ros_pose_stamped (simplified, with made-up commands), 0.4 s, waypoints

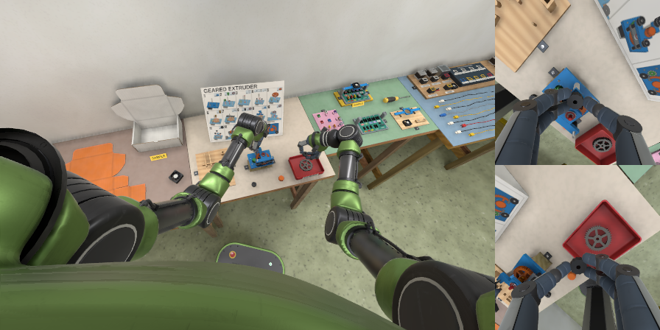R 620 -144 133, 5 20 -98, -23 -95 -21, 16, tips 0 -18 145, 12 15 146, -12 16 147. L 614 85 128, -4 0 -100, 93 -37 -4, 16, tips 0 16 145, 12 -18 146, -12 -18 147. Base. Head 13 63. Camera 96 14 962, 44 10 -89, 22 -98 0
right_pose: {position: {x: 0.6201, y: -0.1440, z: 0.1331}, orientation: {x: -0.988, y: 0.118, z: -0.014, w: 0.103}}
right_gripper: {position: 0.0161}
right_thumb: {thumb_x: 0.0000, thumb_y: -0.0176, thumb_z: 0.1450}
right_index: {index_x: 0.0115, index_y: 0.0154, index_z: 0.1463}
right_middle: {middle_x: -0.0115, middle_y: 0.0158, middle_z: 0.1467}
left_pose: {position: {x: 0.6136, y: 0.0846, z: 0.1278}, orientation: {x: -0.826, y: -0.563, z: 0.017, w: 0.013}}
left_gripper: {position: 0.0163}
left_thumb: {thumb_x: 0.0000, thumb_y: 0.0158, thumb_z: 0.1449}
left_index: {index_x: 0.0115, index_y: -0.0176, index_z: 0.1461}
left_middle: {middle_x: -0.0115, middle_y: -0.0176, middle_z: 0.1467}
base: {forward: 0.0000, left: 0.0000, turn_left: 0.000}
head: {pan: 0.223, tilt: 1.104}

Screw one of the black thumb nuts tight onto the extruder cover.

right_pose: {position: {x: 0.6203, y: -0.1442, z: 0.1330}, orientation: {x: -0.988, y: 0.118, z: -0.015, w: 0.103}}
right_gripper: {position: 0.0015}
right_thumb: {thumb_x: 0.0000, thumb_y: -0.0114, thumb_z: 0.1421}
right_index: {index_x: 0.0115, index_y: 0.0104, index_z: 0.1443}
right_middle: {middle_x: -0.0115, middle_y: 0.0092, middle_z: 0.1447}
left_pose: {position: {x: 0.6135, y: 0.0851, z: 0.1240}, orientation: {x: -0.826, y: -0.563, z: 0.019, w: 0.015}}
left_gripper: {position: 0.0016}
left_thumb: {thumb_x: 0.0000, thumb_y: 0.0094, thumb_z: 0.1428}
left_index: {index_x: 0.0115, index_y: -0.0137, index_z: 0.1450}
left_middle: {middle_x: -0.0115, middle_y: -0.0116, middle_z: 0.1446}
base: {forward: -0.0001, left: 0.0000, turn_left: 0.000}
